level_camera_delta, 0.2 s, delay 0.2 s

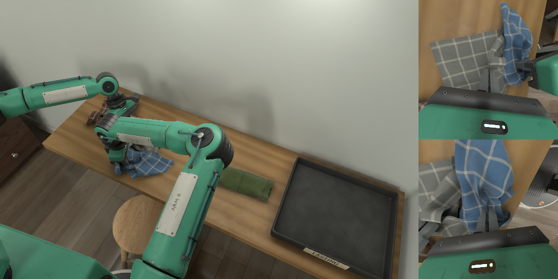R -307 906 569, 0 100 2, 0 2 -100, 5. L -296 874 683, 27 91 -32, -44 -17 -88, 2. Base. Camera 927, 0 80 60, 100 0 0

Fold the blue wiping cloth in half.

R499502492498499500502 L500498503501500500498 B500500500
